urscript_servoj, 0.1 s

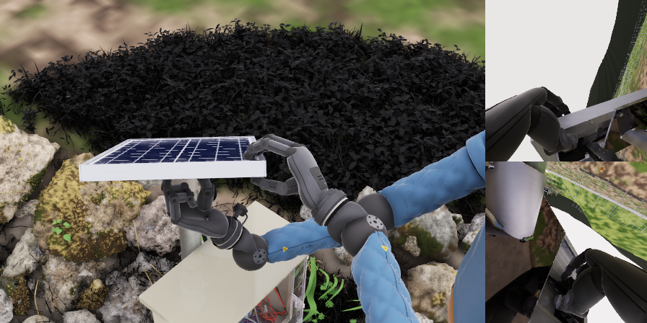R joints 47 6 -32 63 -123 -46 -31, 668 -196 1591, 6 -18 98, 99 10 -4, 16, tips 17 24 123, 25 68 125, 6 44 75, -13 40 67. L joints 99 13 -93 101 -16 -46 79, 536 -159 1632, 86 -43 -29, 2 58 -82, 29, tips 17 -23 124, 26 -70 125, 6 -68 125, -14 -68 121. Torso joints 729. Camera 603 684 2398, -4 -74 -67, -100 6 -1
servoj([0.8221, 0.1115, -0.5615, 1.1060, -2.1467, -0.8023, -0.5407]) # right
rq_move(213) # right
set_thumb([0.017, 0.024, 0.123]) # right
set_index([0.025, 0.068, 0.125]) # right
set_middle([0.006, 0.044, 0.075]) # right
set_ring([-0.013, 0.040, 0.067]) # right
servoj([1.7317, 0.2232, -1.6297, 1.7708, -0.2872, -0.8000, 1.3739]) # left
rq_move(177) # left
set_thumb([0.017, -0.023, 0.124]) # left
set_index([0.026, -0.070, 0.125]) # left
set_middle([0.006, -0.068, 0.125]) # left
set_ring([-0.014, -0.068, 0.121]) # left
set_torso([0.729])

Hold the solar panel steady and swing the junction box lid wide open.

servoj([0.8291, 0.1022, -0.5610, 1.1007, -2.1454, -0.8000, -0.5477]) # right
rq_move(212) # right
set_thumb([0.017, 0.023, 0.123]) # right
set_index([0.025, 0.069, 0.125]) # right
set_middle([0.006, 0.044, 0.074]) # right
set_ring([-0.013, 0.040, 0.066]) # right
servoj([1.7279, 0.2206, -1.6292, 1.7623, -0.2906, -0.7949, 1.3761]) # left
rq_move(240) # left
set_thumb([0.017, -0.034, 0.123]) # left
set_index([0.025, -0.059, 0.125]) # left
set_middle([0.006, -0.063, 0.124]) # left
set_ring([-0.014, -0.063, 0.121]) # left
